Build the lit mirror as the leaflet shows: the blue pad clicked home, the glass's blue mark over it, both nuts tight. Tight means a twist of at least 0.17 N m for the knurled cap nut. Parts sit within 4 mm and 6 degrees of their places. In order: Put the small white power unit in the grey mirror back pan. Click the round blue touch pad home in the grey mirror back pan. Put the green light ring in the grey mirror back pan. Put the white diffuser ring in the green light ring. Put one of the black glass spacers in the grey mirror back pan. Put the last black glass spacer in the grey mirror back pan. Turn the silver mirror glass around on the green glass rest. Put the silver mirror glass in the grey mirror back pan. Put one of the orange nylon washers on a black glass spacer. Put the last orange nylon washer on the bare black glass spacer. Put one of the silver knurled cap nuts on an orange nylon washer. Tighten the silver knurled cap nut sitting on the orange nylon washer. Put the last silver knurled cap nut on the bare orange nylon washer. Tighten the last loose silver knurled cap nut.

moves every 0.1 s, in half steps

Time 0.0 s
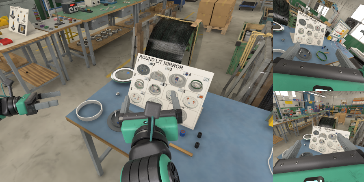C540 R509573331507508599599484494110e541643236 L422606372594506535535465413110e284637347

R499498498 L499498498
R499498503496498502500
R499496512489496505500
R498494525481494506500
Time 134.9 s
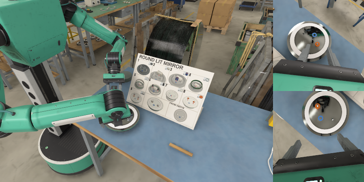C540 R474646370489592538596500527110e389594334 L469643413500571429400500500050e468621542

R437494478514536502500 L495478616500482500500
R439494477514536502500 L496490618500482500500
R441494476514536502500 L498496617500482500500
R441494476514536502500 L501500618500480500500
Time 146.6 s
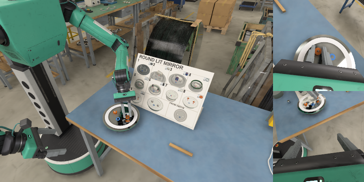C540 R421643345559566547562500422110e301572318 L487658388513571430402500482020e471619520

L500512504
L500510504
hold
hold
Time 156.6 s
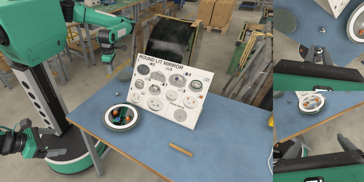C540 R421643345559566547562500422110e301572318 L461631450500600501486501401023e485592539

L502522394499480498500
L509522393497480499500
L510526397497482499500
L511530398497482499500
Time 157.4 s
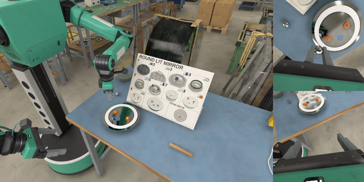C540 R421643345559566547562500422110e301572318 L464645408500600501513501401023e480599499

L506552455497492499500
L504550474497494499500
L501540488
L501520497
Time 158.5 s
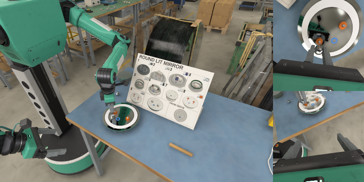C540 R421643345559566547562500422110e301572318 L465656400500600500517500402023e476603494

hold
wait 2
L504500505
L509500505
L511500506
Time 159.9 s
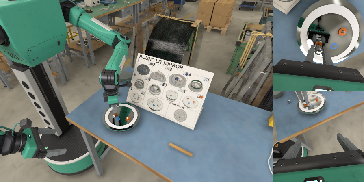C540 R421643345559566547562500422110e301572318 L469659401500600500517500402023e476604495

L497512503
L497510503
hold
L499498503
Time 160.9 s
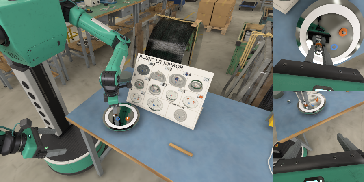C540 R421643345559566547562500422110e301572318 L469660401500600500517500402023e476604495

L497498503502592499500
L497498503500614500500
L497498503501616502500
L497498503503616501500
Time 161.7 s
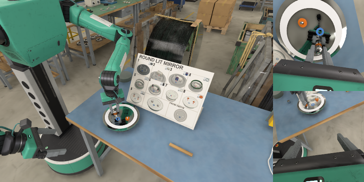C540 R421643345559566547562500422110e301572318 L469660401501600499402500481023e481593494

L500498504501616502500
L500498504501616502500
L501498506503616501500
L501498506502616499500
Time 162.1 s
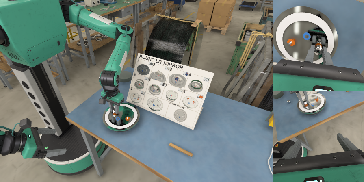C540 R421643345559566547562500422110e301572318 L468660401500600499414500552023e482589493

L502498505501614502500
L502496504501614502500
L502496504502616499500
L502496504502616499500
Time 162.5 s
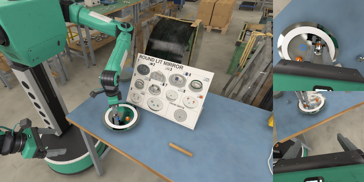C540 R421643345559566547562500422110e301572318 L468660401499600499491501600023e483585492

L503496503500616500500
L503496503500616500500
L503496503502616499500
L503496501502614499500
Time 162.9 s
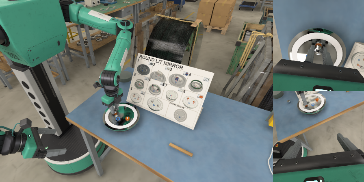C540 R421642345559566547562500422110e301572318 L468660401499600500567501574023e484581491

L503498501500600500514
L503498501500524500509
L501498502502440499500
L498498501502394499500
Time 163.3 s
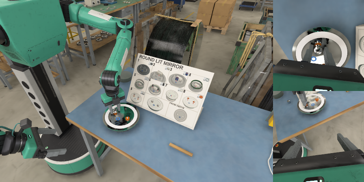C540 R421643345559566547562500422110e301572318 L469660401499600500581500559032e484581491

L498498501499384498500
L499498503499384498500
L500498504499384498500
L499498503499384498500
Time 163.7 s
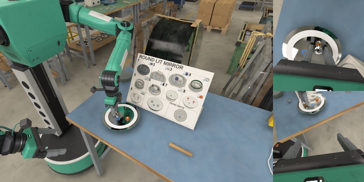C540 R421643345559566547562500422110e301572318 L469660401500600500511500599032e483584491

L497498503499384498500
L499498503499384498500
L501498502499384498500
L499500503499384498500e493526503
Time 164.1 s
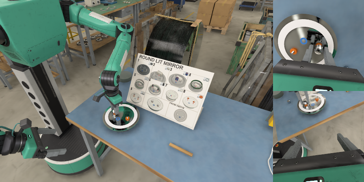C540 R421643345559566547562500422110e301572318 L469660401500600500434500575032e483587492

L499498503499384498500
L499498503499386498500
L499498503499386498500
L497500503499384498500
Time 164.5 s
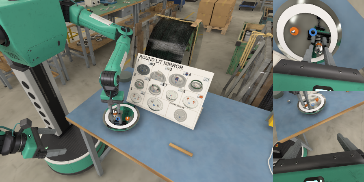C540 R421643345559566547562500422110e301572318 L469660401500600500400500502032e481592493

L499498503499384498500
L499498503499384498500
L499498503499384498500
L499500503499386498500
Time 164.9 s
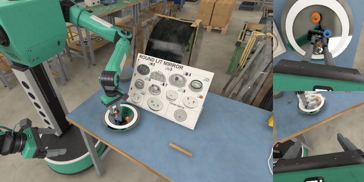C540 R421643345559566547562500422110e301572318 L469660401500600500431500427032e479597494

L499498503499386498500
L499498503499384498500
L499498503499384498500
L496500502499384498500
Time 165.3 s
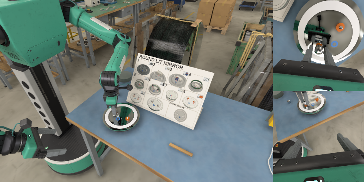C540 R421643345559566547562500422110e301572318 L469660401500600500507500400032e477603495

L497500503499392498500
L499498503500432500500
L499498503500474500500
hold
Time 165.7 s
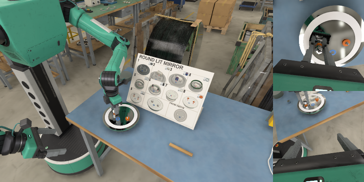C540 R421643345559566547562500422110e301572318 L469660401500600501555500417032e475607495

hold
L501496502500546500483
L501496502500592500500
L499498503501614502500
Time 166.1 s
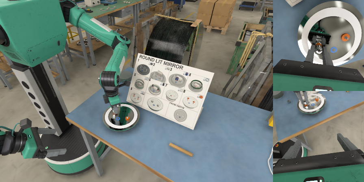C540 R421643345559566547562500422110e301572318 L469660401500600501537500407023e476604495

L499496503501616502500
L499496503501616502500
L499496503501616502490
L501496502501616502500
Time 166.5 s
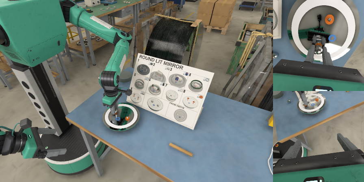C540 R421643345559566547562500422110e301572318 L469660401501600500447500415023e479598494

L501496502501616502500
L501496502500616500500
L501496502500614500500
L501496502501614502500
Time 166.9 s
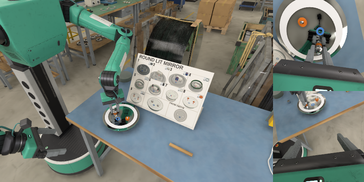C540 R421643345559566547562500422110e301572318 L469660401501600500402501482023e481593494

L500496500501616502500
L500496500499616503500
L500496500499616503500
L501496502499616503500
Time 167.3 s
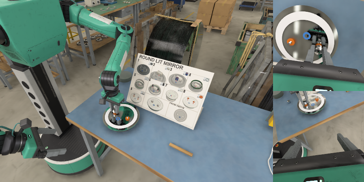C540 R421643345559566547562500422110e301572318 L469660401500600500414500551023e482588493

L501496502501616502500
L501496502500616500500
L501496502500614500500
L501496502501614502500
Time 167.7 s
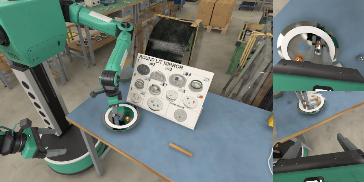C540 R421643345559566547562500422110e301572318 L469660401500600500491500600023e483584492

L501496502501616502500
L501496502501616502500
L501496502500616500500
L501496502500616500500
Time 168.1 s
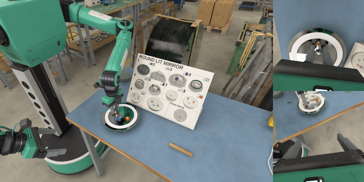C540 R421643345559566547562500422110e301572318 L469660401499600500567501574023e484581491

L501496502500600500515
L501496502500524500509
L501496502500440500500
L499498503499394498500
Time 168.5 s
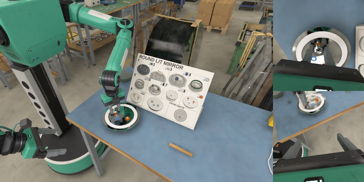C540 R421643345559566547562500422110e301572318 L469660401499600500581501559032e484580491

L497500503499384498500
L496500502500384500500
L499500503500384500500
L501498502499384498500
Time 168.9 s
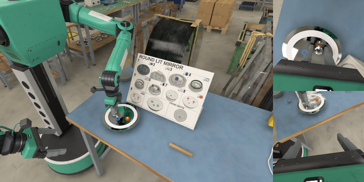C540 R421643345559566547562500422110e301572318 L469660401499600500511500599032e483583491

L499498503499384498500
L497498503499384498500
L499498503499384498500e493526503
L499498503499384498500
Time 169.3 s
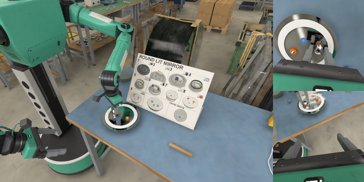C540 R421643345559566547562500422110e301572318 L469660401500600500434500575032e482587492

L499500503499386498500
L499498503499386498500
L499498503499384498500
L499498503499384498500
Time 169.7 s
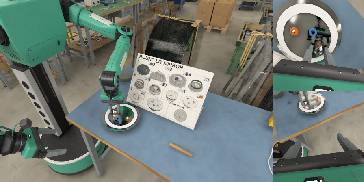C540 R421643345559566547562500422110e301572318 L469660401500600500400500502032e481592493

L499498503499384498500
L499498503499384498500
L499498503499384498500
L499500503499386498500
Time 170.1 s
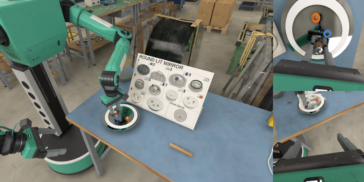C540 R421643345559566547562500422110e301572318 L469660401501600500431500427032e479597494

L499500503499386498500
L497498503499384498500
L499498503499384498500
L498498501499384498500
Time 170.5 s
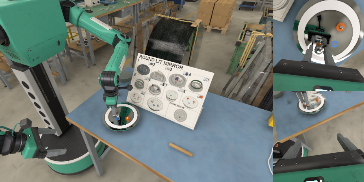C540 R421643345559566547562500422110e301572318 L469660401501600500507500400032e477603495

L499500503500392500500
L499498503500432500500
L499498503500474500500
hold
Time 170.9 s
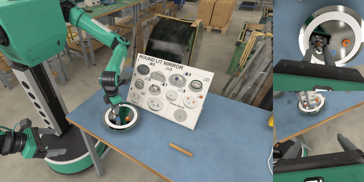C540 R421643345559566547562500422110e301572318 L469660401500600501556501417032e475607495

hold
L499498503500546500483
L499498503500592500500
L499498503500614500500
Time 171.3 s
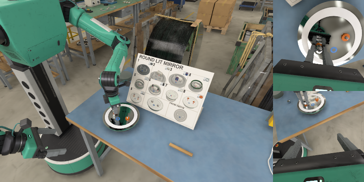C540 R421643345559566547562500422110e301572318 L469660401500600501528500404023e476604495

L501498502501616502500
L501498502501616502500
L501498502500616500500
L501498502500616500500
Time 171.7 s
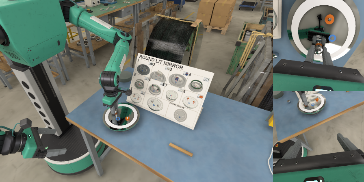C540 R421643345559566547562500422110e301572318 L469660401501600500447501415023e479598494

L501498502501616502500
L501498502501616502500
L501498502499614503500
L500498500498614501500
